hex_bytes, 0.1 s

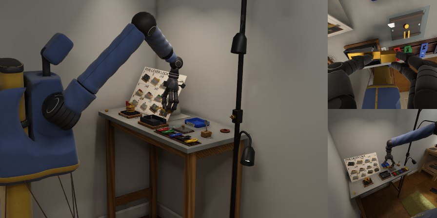R 28 681 2662, -18 98 -11, 37 -3 -93, 55, tips 0 -39 168, 15 42 170, -15 35 172. Base. Camera 1658, 0 25 97, 100 -1 0

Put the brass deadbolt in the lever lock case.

7EF78688A7E47DB73BBD38008008008008008008008008007FF8007FE
